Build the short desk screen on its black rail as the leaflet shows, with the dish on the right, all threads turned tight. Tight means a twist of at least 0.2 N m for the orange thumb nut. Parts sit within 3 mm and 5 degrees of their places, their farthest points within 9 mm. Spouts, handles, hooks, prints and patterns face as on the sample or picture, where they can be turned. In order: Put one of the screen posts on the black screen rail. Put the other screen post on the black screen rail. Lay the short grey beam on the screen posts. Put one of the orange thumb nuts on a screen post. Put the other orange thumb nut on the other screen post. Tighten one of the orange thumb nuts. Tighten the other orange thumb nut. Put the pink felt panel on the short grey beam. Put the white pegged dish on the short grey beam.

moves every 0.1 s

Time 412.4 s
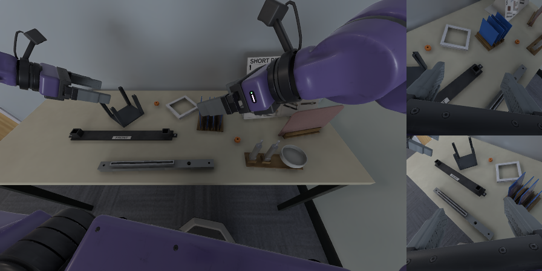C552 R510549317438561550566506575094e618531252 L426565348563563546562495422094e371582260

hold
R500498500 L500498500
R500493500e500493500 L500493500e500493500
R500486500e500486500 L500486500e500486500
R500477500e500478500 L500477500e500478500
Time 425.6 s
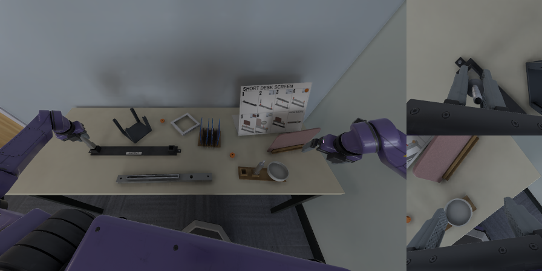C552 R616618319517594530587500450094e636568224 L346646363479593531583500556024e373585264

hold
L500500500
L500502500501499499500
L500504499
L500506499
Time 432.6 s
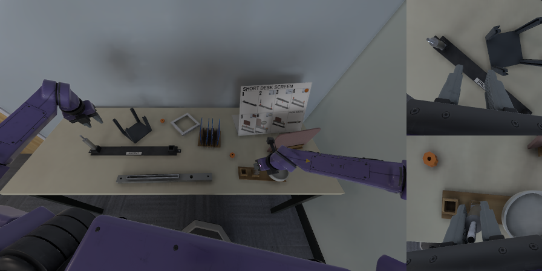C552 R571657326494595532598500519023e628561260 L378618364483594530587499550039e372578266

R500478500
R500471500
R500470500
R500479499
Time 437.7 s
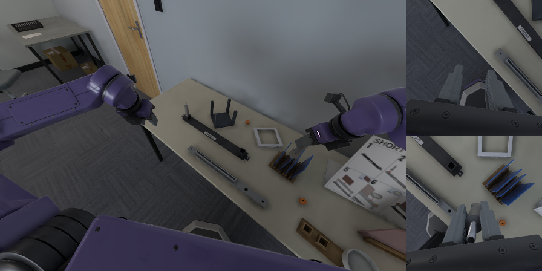C552 R589598319494595531598500519023e634555226 L452598345504594534600499491039e381556285

B500500584
B500500582
B500500579
B500500575
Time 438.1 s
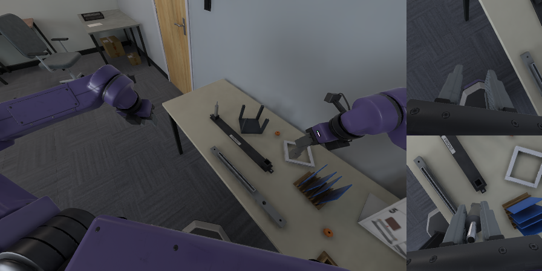C552 R589598319494595531598500519023e634555226 L452598345504594534600499491039e381556285

B500500569
B500500563
R501500499 B500500557
B500500551
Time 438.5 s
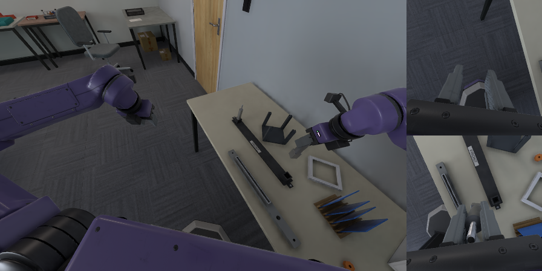C552 R589598319494595531598500519023e634555227 L452598345504594534600499491039e380556284

B500500544
L501500500 B500500537
B500500529
R501499499 B500500520
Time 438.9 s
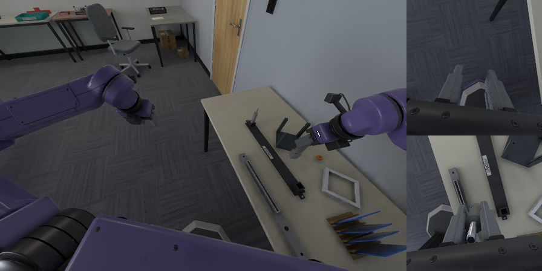C552 R589598319494595531598500519023e634555229 L452598345504594534600499491039e380556283

B500500511
R502499499 L502499500 B502500504
B510500500
R501500500 L501500501 B522500499
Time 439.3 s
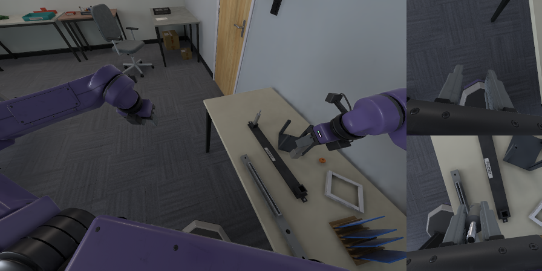C552 R589598319494595532598500519023e634555230 L452598346504594535600499491039e379555282

B535500499
B547500500
B556500500
B563500500
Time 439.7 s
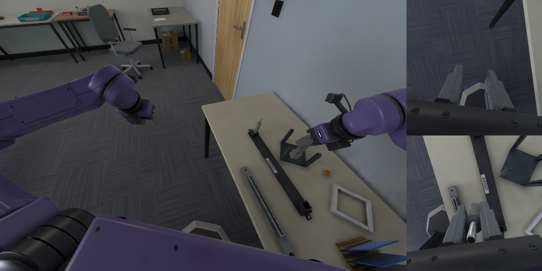C552 R589598319494595531598500519023e634555226 L452598345504594534600499491039e379555279

B566500500
B566500500
B563500500
B558500500
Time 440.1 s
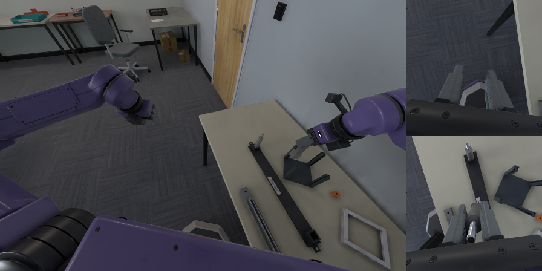C552 R589598319494595531598500519023e634555226 L452598345504594534600499491039e379555278

B550500500
B539500500
B527500500
B513500500
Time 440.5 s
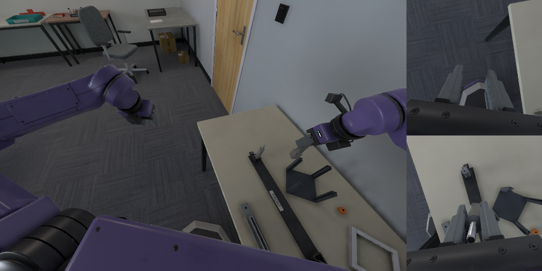C552 R589599318494595531598500519023e634555227 L452598345504594534600499491039e379555280

B503500498
B499500492
B499500483
B500500474
